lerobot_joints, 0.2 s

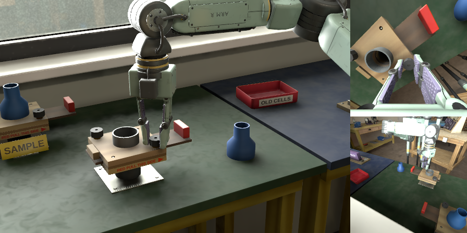R joints -12 111 -86 95 -69 92 124, 467 454 103, 0 0 -100, -27 -96 0, 25. Torso joints 617. Camera -446 494 542, 91 -8 -40, -10 -100 -2
{"j1.pos": -11.7, "j2.pos": 110.6, "j3.pos": -86.0, "j4.pos": 95.4, "j5.pos": -69.0, "j6.pos": 91.9, "j7.pos": 124.1, "grip.pos": 21, "t1.pos": 617.3}

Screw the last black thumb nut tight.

{"j1.pos": -11.4, "j2.pos": 110.9, "j3.pos": -86.3, "j4.pos": 95.9, "j5.pos": -68.7, "j6.pos": 91.3, "j7.pos": 150.1, "grip.pos": 13, "t1.pos": 617.8}
